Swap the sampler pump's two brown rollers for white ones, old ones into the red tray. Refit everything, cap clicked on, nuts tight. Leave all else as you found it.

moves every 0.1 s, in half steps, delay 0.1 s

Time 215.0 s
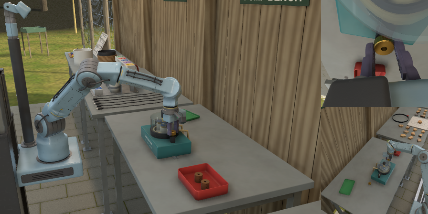C519 R509645575500600500573500568029e430575569

R498500499500500500500
hold
hold
R496502503500532500500
R493502505500564500500
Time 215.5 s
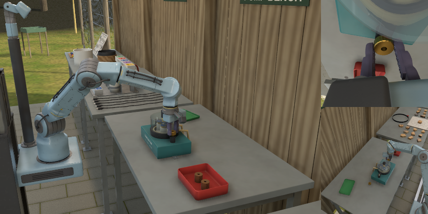C519 R509645576500600500575500566028e430574569

R494502508500586500500e496488512
R495502511500598500500e498488517
R498502513498604499500e500488522
R501502512498602499500
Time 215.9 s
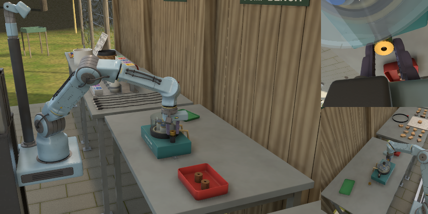C519 R508645578500600501600500506028e429572572

R504502511498602499500
R506502510498604499500
R509502509498608499500
R512502508498606499500
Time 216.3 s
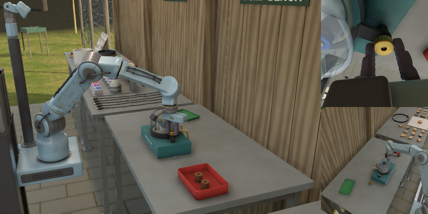C519 R509645580500600500575500434028e430570578

R513502504498606499500
R514500503498606499500
R516500499498606499500e513504520
R516500495498610499500
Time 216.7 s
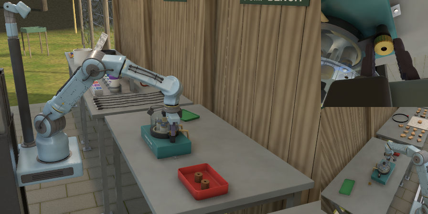C519 R511645582500600501505501400028e432569585

R515500492498612499500
R514500489498612499500
R513500487498612499500
R511500483498610499500
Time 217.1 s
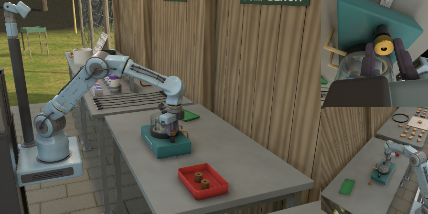C519 R514645581500600501429500430028e435570590

R507500481498612499500
R505500480498610499500
R501500480500614500500e508504515
R497500479499614502500e504502513
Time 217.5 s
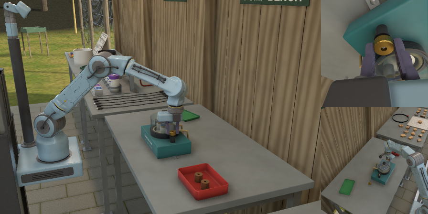C519 R515645578500600500400500507028e438571595

R494500481499606502500e504500515
R493500483499598502500
R493500487500586500500
R495500493498574499500
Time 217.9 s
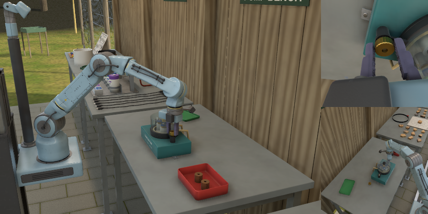C519 R514645575500600500432500573030e438571598

R496498494498562499500
R496498494500552500500
R496500494500540500500
R500500496500522500500
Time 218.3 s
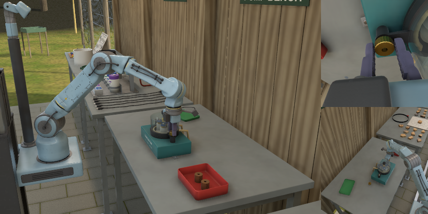C519 R512645575500600500468500595029e439571602

hold
hold
R502500496498500499510
R502500496498500499507
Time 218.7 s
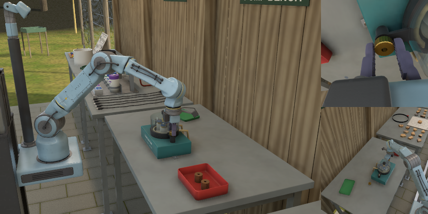C519 R512645575499600500474500597029e439571602

hold
hold
R500498500
R501498498
R500496496
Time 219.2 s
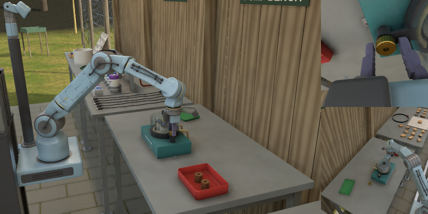C519 R512645574500600500474500597036e439571602

R500482496
R501460498
R499434506500492500500
R498414517500482500500
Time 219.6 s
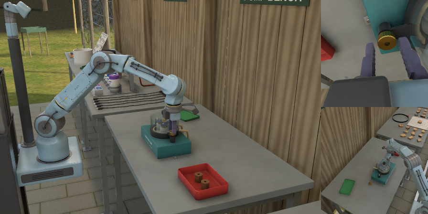C519 R513641574500600500474500597036e438570602

R495410538500464500500
R492420556500442500500
R490444573500426500500
R488466581500416500500
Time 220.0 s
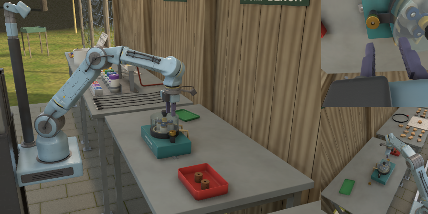C519 R512623581500600500449500586036e433565605

R487488588499410502500e476480513
R487502588499408502500e480484513
R488512586500408500500
R488520590502406501500
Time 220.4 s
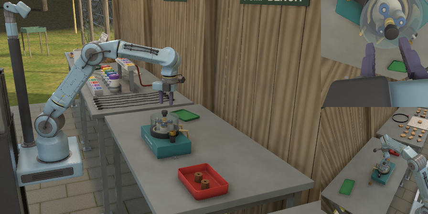C519 R509618599500600499407500536036e427560608

R487528589500408500500
R488536586500410500500
R487542589500408500500
R488548586499410502500
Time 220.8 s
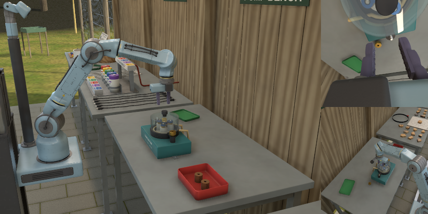C519 R506624619501600500406500467036e425559612

R487554588499408502500
R489560589500408500500
R487564583500412500500e524520510
R487572583500414500500
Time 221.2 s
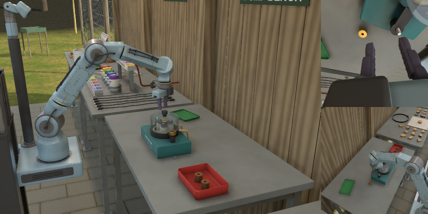C519 R504636638500600500448500415036e428561616

R490578573500424500500
R491580563500434500500
R494572544500454500500
R496558522500476500500
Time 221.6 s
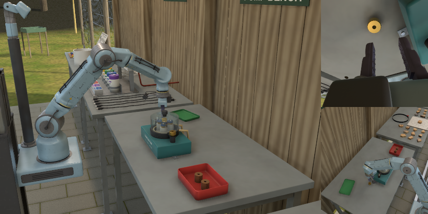C519 R501653655500600500505500400036e435567619

R498532508
R501512503
hold
hold
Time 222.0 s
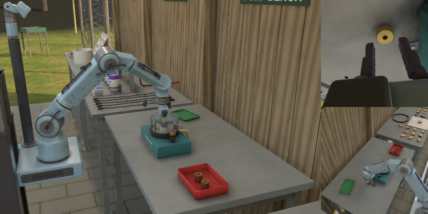C519 R501661658500600500516500401036e438570621

R501508498502500501500
R501516498
R501522498
R500524500
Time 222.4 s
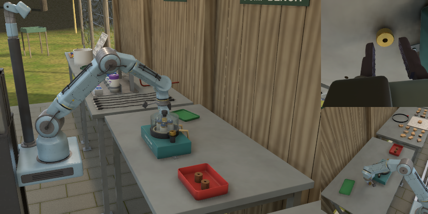C519 R501663658500600500516500401036e439571621

R500524500
R501522498500500500495
R502512496
R501504494
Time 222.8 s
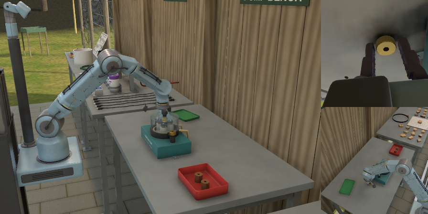C519 R501668657500600501516501401032e441573621

hold
hold
R500500500500500500490
hold
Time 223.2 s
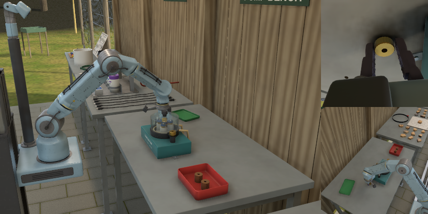C519 R501668657500600501516501401029e441573621

hold
hold
hold
R500500500500500500490
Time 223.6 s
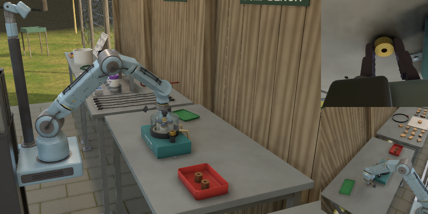C519 R501668657500600501516501401028e441573620

hold
hold
R499476497500492500500
R497450492500480500500
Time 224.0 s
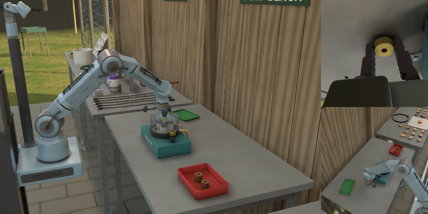C519 R501668657500600500516501401028e441573620

R495432479500454500500
R493430470500428500500
R490434462500414500500e476474450
R488446461500410500500
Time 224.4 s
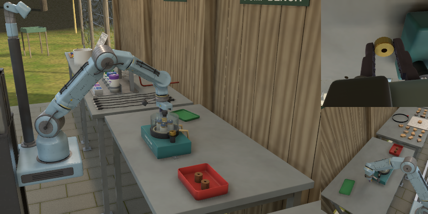C519 R500653652500600501554500416028e436568615

R491456460500408500500
R488458461500408500500
R488462461499408502500
R488466461499408502500
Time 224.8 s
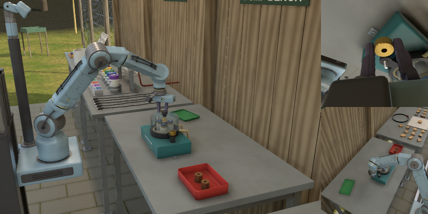C519 R497643643500600500595500469028e431564605

R490468462500406500500
R488470461500408500500e483494458
R491476460500408500500
R491480460501410503500
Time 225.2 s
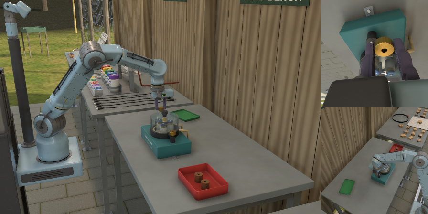C519 R495636634500600500593500538028e427561597

R489484463499414502500
R492492467500424500500
R496504478500446500500
R497514487500470500500
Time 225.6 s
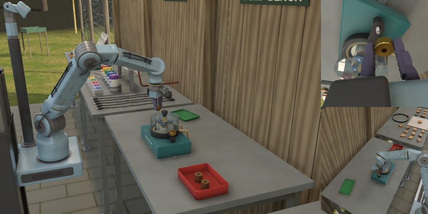C519 R493634626500600500555500583028e424561590

R498512495500486500500
hold
hold
hold
R498502499
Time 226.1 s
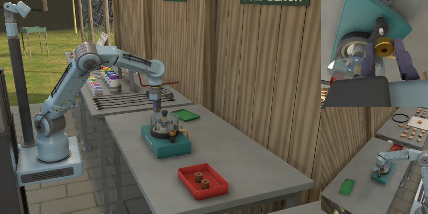C519 R493636625500600500547500588028e424561588

R499506497
R499512497
R500520500
R500524500
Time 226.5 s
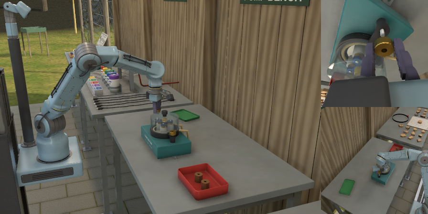C519 R493638625500600500547500588028e424562587

R500526500
R500524500
R500520500e511512492
hold
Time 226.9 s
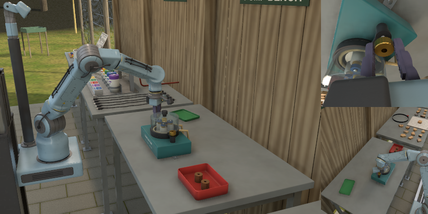C519 R493643625500600500547500588028e426563587

hold
hold
R497500501500532500500
R494500504500564500500
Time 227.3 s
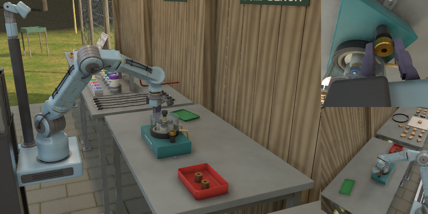C519 R493644625500600500549500587028e427564586

R493500505500586500500
R494500508500598500500
R495500511500604500500
R496500512500604500500
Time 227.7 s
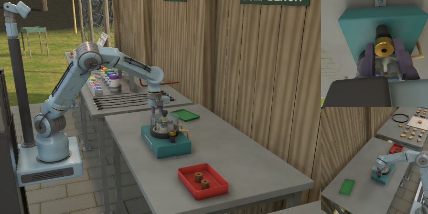C519 R491644627500600500592500539028e425561591

R499500511500604500500e494490526
R502500510501606498500e496492525
R504500511499606497500e496492530
R504500509498606499500
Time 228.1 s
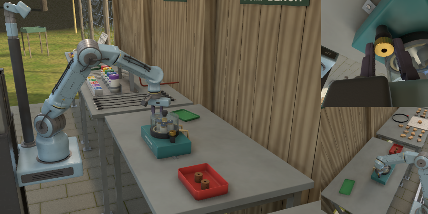C519 R491644630500600501592500462028e424559597

R507498508500610500500
R509498504500608500500
R509498504498610499500
R511498501498610499500
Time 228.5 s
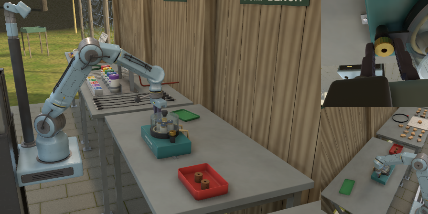C519 R493644632500600501536501407028e424558604

R512498499500612500500
R511498496500614500500
R510498494500614500500e503502521
R509498491500614500500e502502519
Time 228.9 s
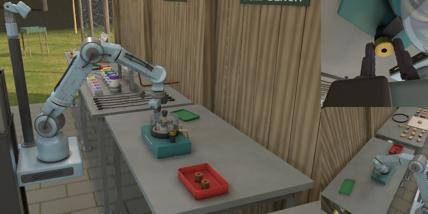C519 R496644631500600500455501411028e424558611

R507498490500612500500e501500521
R505498489500614500500e500498522
R504498488500614500500e498498521
R500498487500612500500
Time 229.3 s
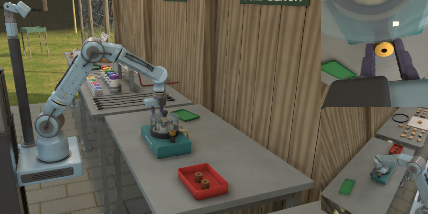C519 R498644629500600500403500475028e424558615

R497498487500612500500
R496498487500612500500
R493498487500612500500
R492496489500604500500
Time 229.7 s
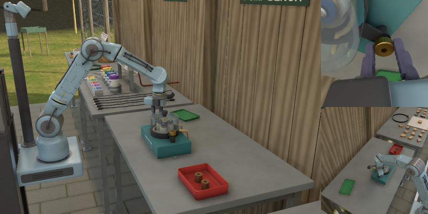C519 R497645626500600500417500556028e423558620

R494496495500580500500
R496498496500552500510
R499498497500524500507
hold
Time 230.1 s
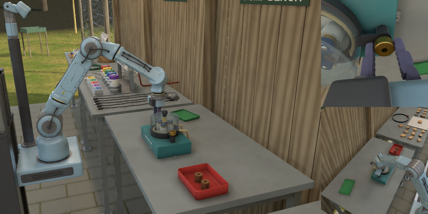C519 R496644625500600499456500590033e422557624

hold
hold
hold
R504500500500468500500
R510500503500436500500
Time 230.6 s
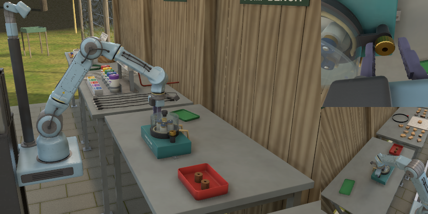C519 R496644625500600499454501589035e422557624

R513500506500412500500e511504474
R510500512500396500500
R507500513500388500500
R504500518500386500500
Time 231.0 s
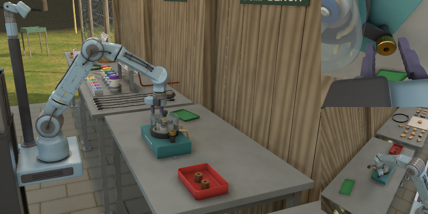C519 R498644626500600500408500539035e424558620

R501500516500388500500
R496500516500390500500
R493500514499390502500
R491500513499388502500e502502474
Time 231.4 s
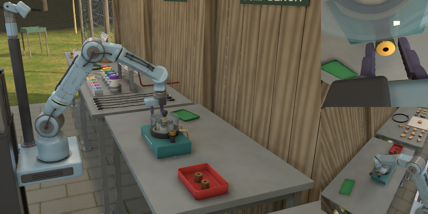C519 R498644630500600500410500456035e425558616

R489500513500388500500e498500472
R487500509500388500500e495498475
R483500507500386500500e495496475
R483500503500388500500e496496473
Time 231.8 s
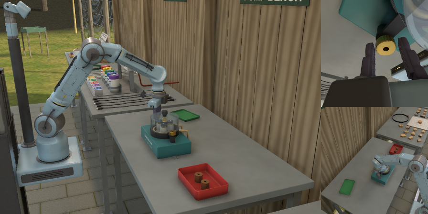C519 R496644632500600500474500404035e424558610

R483500498500390500500
R485502495500390500500
R487500491500392500500
R487500489499394502500
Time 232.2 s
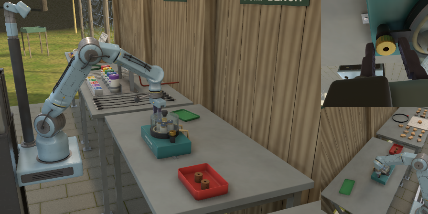C519 R492644632500600500554500416035e423558604

R490500488499394502500
R493500487500394500500e501508462
R495500484500392500500
R497502483502392501500
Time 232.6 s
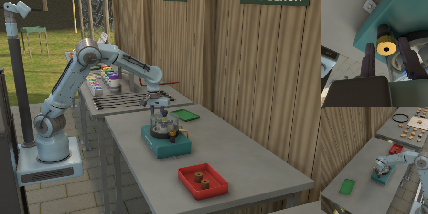C519 R490644629500600500598500479035e423558598

R503502486501396503500
R505500485499400502500
R508500488500398500500
R509500491502404501500
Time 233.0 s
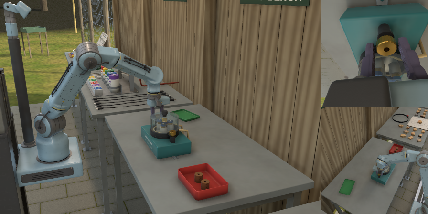C519 R491644626500600500584501554035e424561591

R509500496502426501500
R509500500500452500486
R506500501500476500500e509508491
R502500501
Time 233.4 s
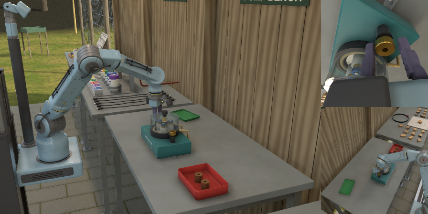C519 R493644625500600500548500588033e426564586

hold
hold
hold
R500500500500500500490
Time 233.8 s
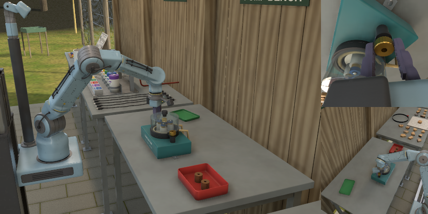C519 R493644625500600500547500588028e427564586

hold
hold
hold
hold
R496500503500530500500
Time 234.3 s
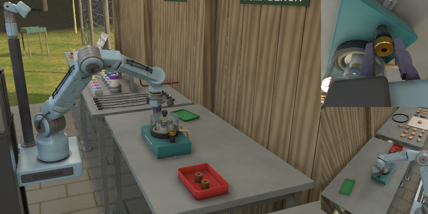C519 R493644625500600500547500588028e427564586

R494500504500564500500
R492500507498586499500
R491500509498596499500
R495500511500602500500e491488527
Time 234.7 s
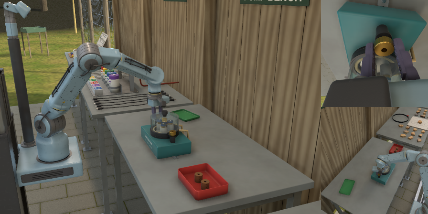C519 R492644626500600500584500555028e426562589

R496500512500602500500e494490526
R498500513498602499500e495490529
R501500512498604499500
R504500511500608500500
